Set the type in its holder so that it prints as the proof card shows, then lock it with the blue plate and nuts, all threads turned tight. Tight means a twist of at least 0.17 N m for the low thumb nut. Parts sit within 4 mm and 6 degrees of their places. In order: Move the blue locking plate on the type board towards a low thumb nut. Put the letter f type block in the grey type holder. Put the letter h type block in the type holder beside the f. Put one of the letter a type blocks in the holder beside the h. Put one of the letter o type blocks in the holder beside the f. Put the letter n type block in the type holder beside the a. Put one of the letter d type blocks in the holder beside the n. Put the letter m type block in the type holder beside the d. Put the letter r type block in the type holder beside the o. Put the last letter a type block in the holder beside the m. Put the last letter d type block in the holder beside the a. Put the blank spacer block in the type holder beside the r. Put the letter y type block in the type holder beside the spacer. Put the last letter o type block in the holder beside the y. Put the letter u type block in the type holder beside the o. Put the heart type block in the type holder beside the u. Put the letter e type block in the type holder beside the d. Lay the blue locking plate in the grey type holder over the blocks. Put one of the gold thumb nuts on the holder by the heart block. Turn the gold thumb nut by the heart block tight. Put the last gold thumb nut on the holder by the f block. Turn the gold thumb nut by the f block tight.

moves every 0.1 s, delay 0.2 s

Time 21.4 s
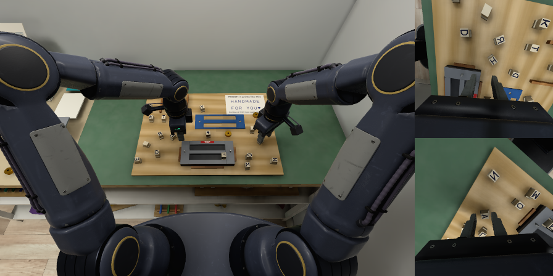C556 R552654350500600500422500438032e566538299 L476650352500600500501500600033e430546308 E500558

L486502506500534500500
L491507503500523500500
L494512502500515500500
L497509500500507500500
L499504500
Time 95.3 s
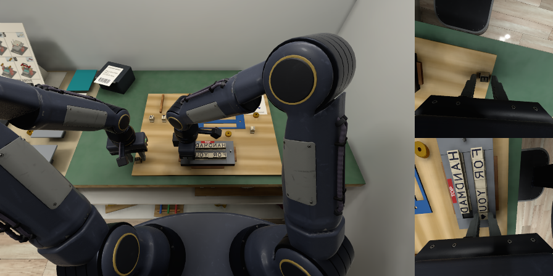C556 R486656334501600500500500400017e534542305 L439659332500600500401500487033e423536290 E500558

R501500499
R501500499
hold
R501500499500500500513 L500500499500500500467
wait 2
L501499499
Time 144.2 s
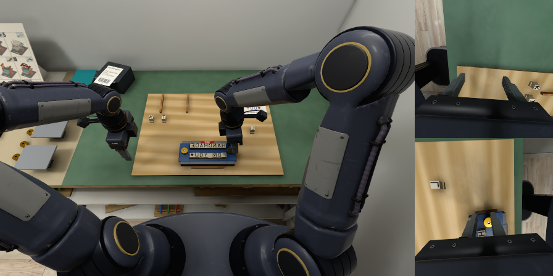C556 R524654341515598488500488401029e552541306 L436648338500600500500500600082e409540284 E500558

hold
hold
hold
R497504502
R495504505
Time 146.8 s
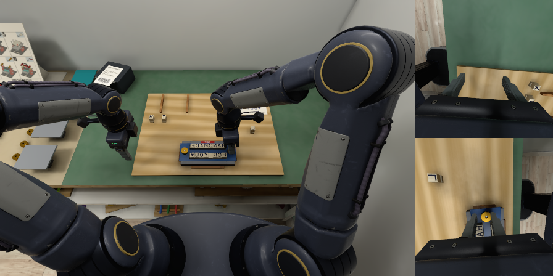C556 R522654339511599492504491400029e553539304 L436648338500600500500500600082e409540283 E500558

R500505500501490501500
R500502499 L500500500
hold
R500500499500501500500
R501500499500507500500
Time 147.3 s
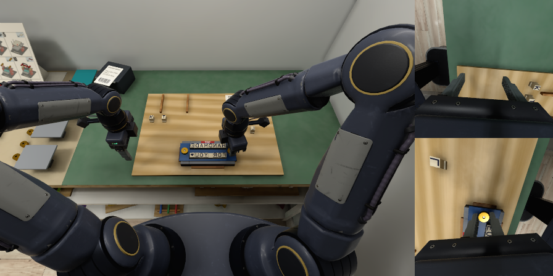C556 R521655338501600500524500403024e559538302 L436648338500600500500500600082e409540284 E500558

R501500499500515500500
R501500499500521500500
R501500499500523500500
R500500499501524500500
R500500499501523500510
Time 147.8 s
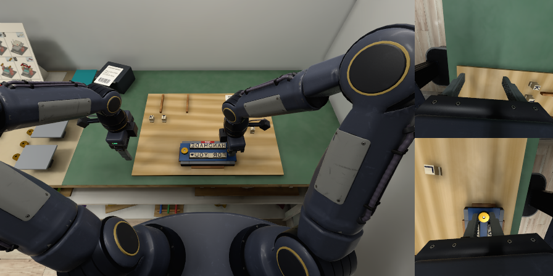C556 R521655338501600500507500400024e558538302 L436648338500600500500500600082e409540284 E500558

R500500499500515500505
hold
hold
R501499500500498500500
R501499500500487500500
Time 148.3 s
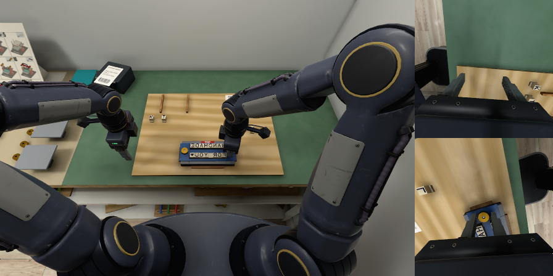C556 R521655338501600500477500403034e555537301 L436648338500600500500500600082e409540284 E500558

R501499499500475500500
R501500499500469501500
R501500499500469500471e507503503
R500499499500480500500
R499499499500492500500
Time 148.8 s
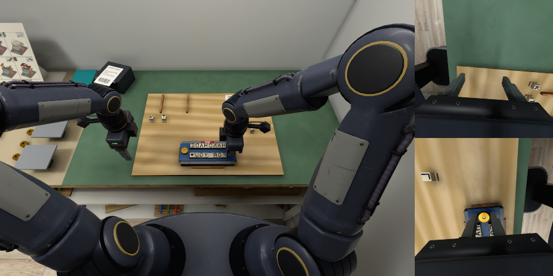C556 R521655338500600500505500400029e558538302 L436648338500600500500500600082e409540284 E500558

hold
R500499499
R500499499500507500500
R500499499501514500500
R500499499501521500500
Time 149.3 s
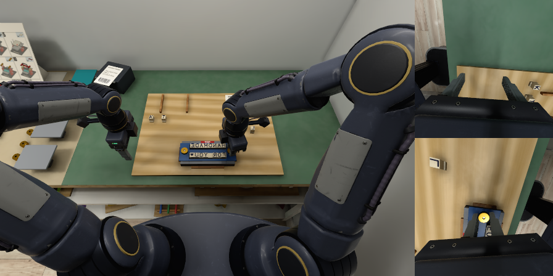C556 R521655338501600500523500403024e558538302 L436648338500600500500500600082e409540284 E500558

R500499499500524501500
R500499499500525501500
R501499499500524500500
R501499499500515500500
R500499499500507500500
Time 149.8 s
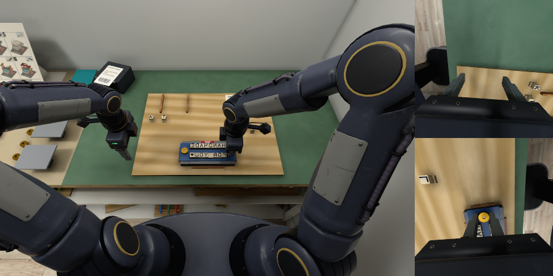C556 R521655338500600500490500400024e556537301 L436648338500600500500500600082e409540284 E500558

hold
hold
R501499499500499500510
R501499499500499500506
hold
hold
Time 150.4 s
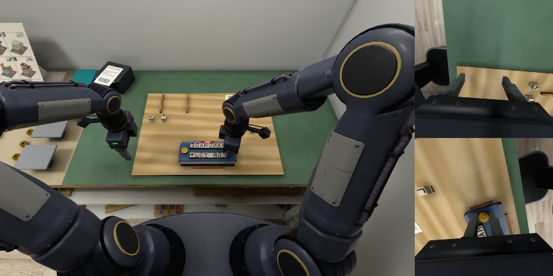C556 R521655338500600500476500403024e555537300 L436648338500600500500500600082e409540284 E500558

hold
R500494499
R502488499
R511482498
R524478496
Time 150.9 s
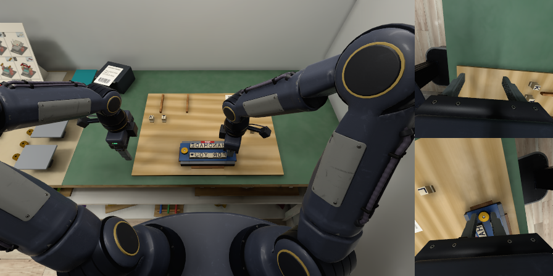C556 R521654338500600500477500403030e555537300 L436648338500600500500500600082e409540284 E500558

R539469494
R547462494
R540469494
R525480496
R511491498
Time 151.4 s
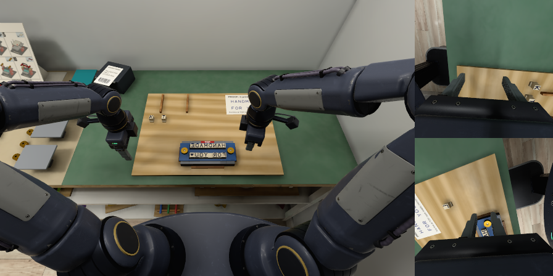C556 R537639336500600500477500403030e567531286 L435648338500600500500500600082e409540284 E500558

hold
R501499499
hold
hold
hold
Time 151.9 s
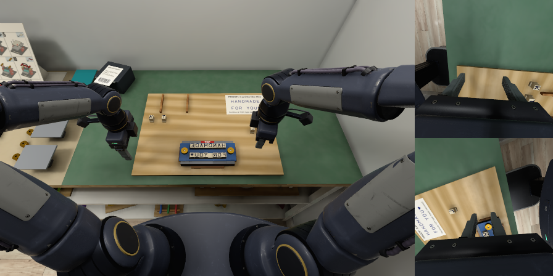C556 R542636336500600500477500403030e571530280 L436648338500600500500500600082e409540284 E500558

hold
hold
hold
hold
hold
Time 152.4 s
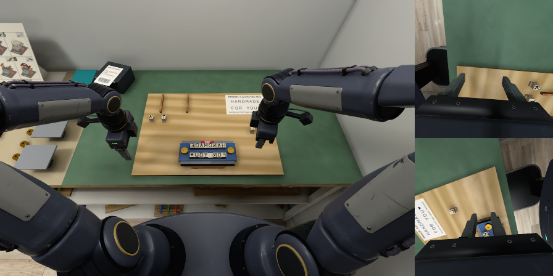C556 R542636336500600500477500403030e571530280 L436648338500600500500500600082e409540284 E500558

done
